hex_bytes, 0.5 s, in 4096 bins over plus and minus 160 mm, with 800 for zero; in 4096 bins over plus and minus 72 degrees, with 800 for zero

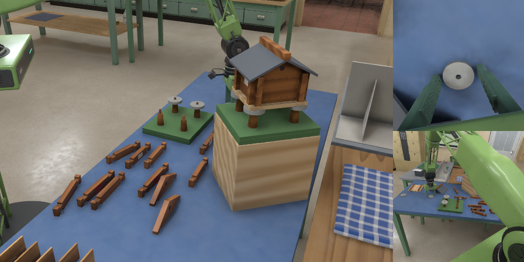R 148 670 1398, 0 100 0, -21 0 98, 64. Base. Camera 676, 1 49 87, 100 -2 0

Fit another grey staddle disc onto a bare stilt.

802800813800800800968800800800
